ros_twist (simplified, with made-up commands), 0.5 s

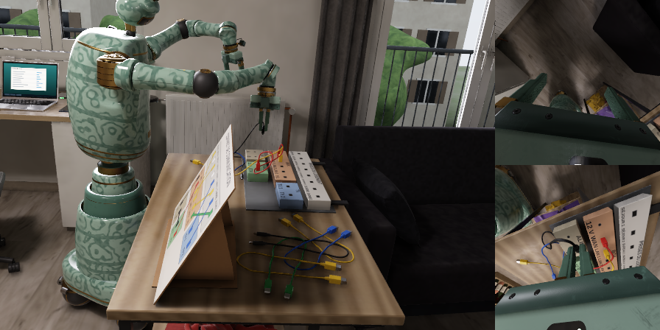R 613 -143 129, -3 -21 -98, 99 -13 0, 9. L 503 344 237, 20 15 -97, 57 -82 -1, 110. Base. Camera 477 -1718 582, 5 93 -36, 100 -3 6

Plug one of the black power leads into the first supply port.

right_twist: {linear: {x: -0.033, y: -0.016, z: 0.038}, angular: {x: 0.50, y: -0.13, z: -0.51}}
right_gripper: {position: 0.000}
left_twist: {linear: {x: 0.000, y: 0.000, z: 0.000}, angular: {x: 0.00, y: 0.00, z: 0.00}}
left_gripper: {position: 0.110}
cmd_vel: {linear: {x: 0.000, y: 0.000}, angular: {z: 0.000}}
